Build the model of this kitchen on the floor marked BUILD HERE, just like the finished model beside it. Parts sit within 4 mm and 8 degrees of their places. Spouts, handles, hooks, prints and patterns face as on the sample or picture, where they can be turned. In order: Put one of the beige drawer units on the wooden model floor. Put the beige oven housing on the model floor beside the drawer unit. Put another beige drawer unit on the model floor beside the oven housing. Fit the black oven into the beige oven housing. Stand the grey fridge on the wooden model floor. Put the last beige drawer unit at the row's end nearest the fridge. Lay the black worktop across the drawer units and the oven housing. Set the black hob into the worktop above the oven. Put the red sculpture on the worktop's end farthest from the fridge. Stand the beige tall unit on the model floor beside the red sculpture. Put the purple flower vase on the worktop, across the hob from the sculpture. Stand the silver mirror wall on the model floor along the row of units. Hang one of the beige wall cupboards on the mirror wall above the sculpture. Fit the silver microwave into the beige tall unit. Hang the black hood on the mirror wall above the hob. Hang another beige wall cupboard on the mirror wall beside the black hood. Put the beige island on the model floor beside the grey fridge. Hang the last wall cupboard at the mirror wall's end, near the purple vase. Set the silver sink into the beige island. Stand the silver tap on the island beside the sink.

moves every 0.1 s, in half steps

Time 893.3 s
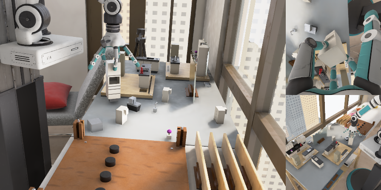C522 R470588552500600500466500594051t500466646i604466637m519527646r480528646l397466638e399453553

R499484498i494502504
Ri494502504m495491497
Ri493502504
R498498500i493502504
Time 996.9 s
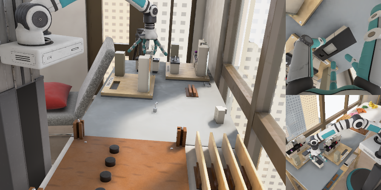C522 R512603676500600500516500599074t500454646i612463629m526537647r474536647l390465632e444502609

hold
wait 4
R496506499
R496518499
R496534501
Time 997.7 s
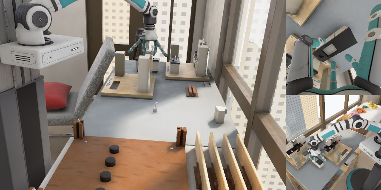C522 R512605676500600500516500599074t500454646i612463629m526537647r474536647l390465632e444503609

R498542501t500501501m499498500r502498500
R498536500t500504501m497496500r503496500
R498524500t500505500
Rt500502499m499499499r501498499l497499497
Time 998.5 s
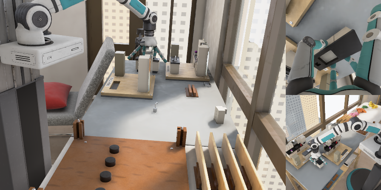C522 R511614676500600500516500599060t500462646i613463629m522531646r478530646l390465632e446507611

Rt500504500m498496500r503497500
Rt500499500m497497500r503496500
Rt500502500m499499500r500499500
Rt500506498i499500500m498497499r502497499l498499498
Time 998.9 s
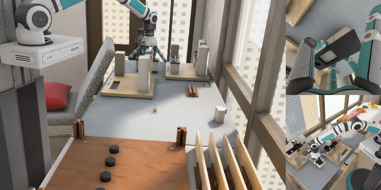C522 R512614676500600500516500599054t500464647i612464630m520528647r480528647l390465632e446507611

Rt500511496i496501503m496494497r504494497l502500501
Rt500511496i493502506m495493497r505493497l505501504
R499488498t500511496i494502505m495492497r505492497l506502505
R499478498i496501503l504502503
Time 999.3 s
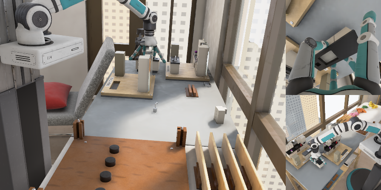C522 R512613676500600500516500599051t500466646i603467638m519527646r481527646l397466638e445507610

R499472498i497501502l503501502
R496474499
R496480499
hold
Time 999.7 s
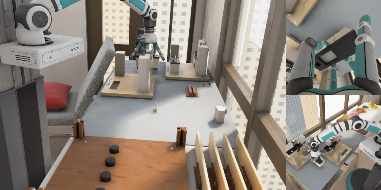C522 R511609676500600500516500599051t500466646i597468642m519527646r481527646l403468642e445505610

hold
hold
R491488494500504500500i502499498m496492497l497499498
R480478489500508500500
R466460481500512500500
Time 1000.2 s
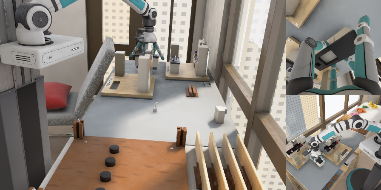C522 R510607675500600500518500598051t500466646i596469643m519527646r481527646l402468642e444502609

R453444474498520501500
R442428467498526501500
R438422460500528502500
R437416456500530502500
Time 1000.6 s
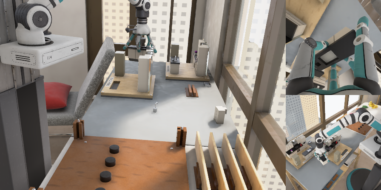C522 R499594669499600500535500594051t500466646i595469643m519527646r481527646l401468641e435485602

R439416454499532504500
R442416451497532503500
R446416445497532503500
R447420440497536503500
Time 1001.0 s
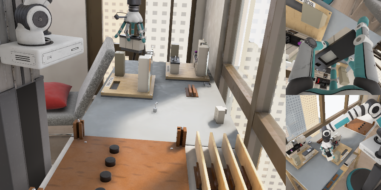C522 R486576658498600500557502582051t500466646i594469643m519527646r481527646l401468641e424470591

R448428434497538503500
R449440424497542503500
R454452412495546503500
R458472403495548503500
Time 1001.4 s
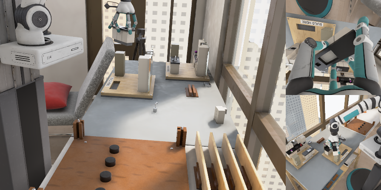C522 R475563642496600499580504560051t500466646i594469643m519527646r481527646l401468641e411459577

R465490399495550503500
R474508395495550503500
R485522395495548503500
R493540402495542503500
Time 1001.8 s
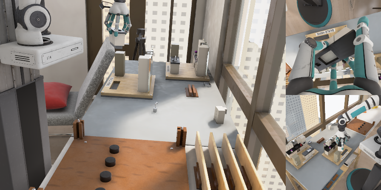C522 R469565620493600498596507527051t500466646i594469643m519527646r481527646l401468641e403454565

R500554409496538501500
R503570420496532501500
R504580435496526501500m497491497r503492497
R505590448498520501500
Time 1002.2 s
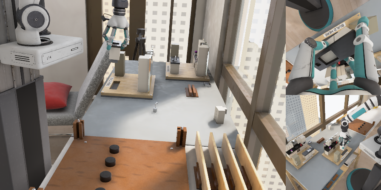C522 R470580603492600498600508502051t500466646i594469643m519527646r481527646l401468641e406455564

R505592456498516500500
R504582466498512500500
R502566476498508500500
R499546487
